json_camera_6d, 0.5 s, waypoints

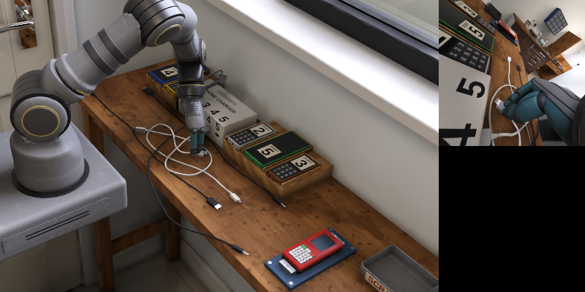R -53 3 1441, -5 80 60, 8 60 -80, 3, tips 13 31 104, 17 45 105, 3 48 105. Base. Camera 1689, 5 -80 -60
{"arm": {"position": [-0.053, 0.003, 1.441], "rotation": [0.995, -0.009, 0.096, 0.082, 0.600, -0.796], "gripper": 0.003, "thumb": [0.013, 0.031, 0.104], "index": [0.017, 0.045, 0.105], "middle": [0.003, 0.048, 0.105]}, "base": [0.000, 0.000, 0.000]}

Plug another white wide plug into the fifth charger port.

{"arm": {"position": [-0.052, 0.007, 1.442], "rotation": [0.998, 0.014, 0.065, 0.044, 0.600, -0.799], "gripper": 0.007, "thumb": [0.013, 0.031, 0.104], "index": [0.017, 0.049, 0.105], "middle": [0.003, 0.051, 0.106]}, "base": [0.000, 0.000, 0.000]}
